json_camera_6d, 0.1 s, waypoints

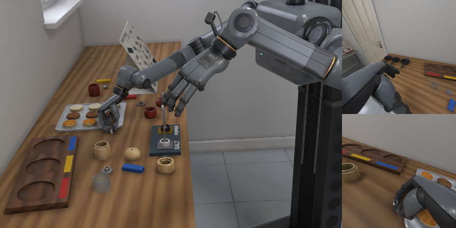R -235 57 1736, 17 98 0, -98 17 -2, 0, tips 17 34 123, 25 59 125, 6 44 68, -13 41 61. L 36 -47 1097, -24 68 69, 70 -37 61, 96, tips 17 13 122, 29 -106 123, 6 -107 125, -18 -107 121. Base. Camera 1610, -6 -91 -41
{"right": {"position": [-0.235, 0.057, 1.736], "rotation": [0.021, -0.005, -1.000, -0.984, 0.175, -0.021], "gripper": 0.000, "thumb": [0.017, 0.034, 0.123], "index": [0.025, 0.059, 0.125], "middle": [0.006, 0.044, 0.068], "ring": [-0.013, 0.041, 0.061]}, "left": {"position": [0.036, -0.047, 1.097], "rotation": [-0.672, -0.630, 0.390, 0.701, -0.371, 0.609], "gripper": 0.096, "thumb": [0.017, 0.013, 0.122], "index": [0.029, -0.106, 0.123], "middle": [0.006, -0.107, 0.125], "ring": [-0.018, -0.107, 0.121]}, "base": [0.000, 0.000, 0.000]}

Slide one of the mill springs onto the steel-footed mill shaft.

{"right": {"position": [-0.234, 0.048, 1.730], "rotation": [0.020, -0.005, -1.000, -0.985, 0.169, -0.020], "gripper": 0.001, "thumb": [0.018, 0.038, 0.122], "index": [0.025, 0.054, 0.123], "middle": [0.006, 0.044, 0.068], "ring": [-0.013, 0.041, 0.061]}, "left": {"position": [0.036, -0.047, 1.097], "rotation": [-0.668, -0.626, 0.402, 0.706, -0.363, 0.609], "gripper": 0.096, "thumb": [0.017, 0.013, 0.122], "index": [0.029, -0.106, 0.123], "middle": [0.006, -0.107, 0.125], "ring": [-0.018, -0.107, 0.121]}, "base": [0.000, 0.000, 0.000]}
